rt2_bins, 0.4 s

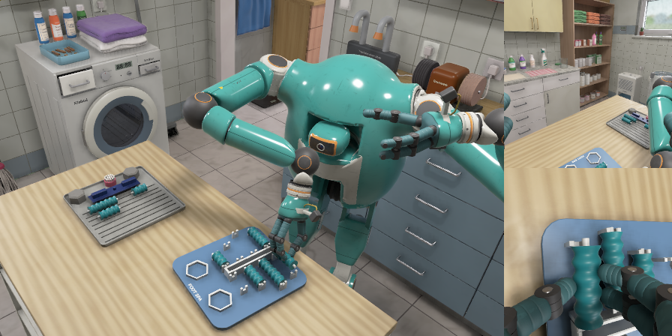R 462 20 64, 49 8 -87, 80 -44 41, 19, tips 0 -19 145, 12 16 146, -12 18 147. L 444 175 453, 46 -88 -7, -89 -46 -3, 126, tips 0 75 145, 12 -74 147, -12 -74 147. Base. Camera 1205 297 855, -73 -38 -56, -47 88 3

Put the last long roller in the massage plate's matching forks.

0 128 129 119 119 133 128 246 128 128 128 128 128 128 128 128 128 128 128 128 128 128 128 0 128 128 128 128 128 128 128 128 128 128 128 128
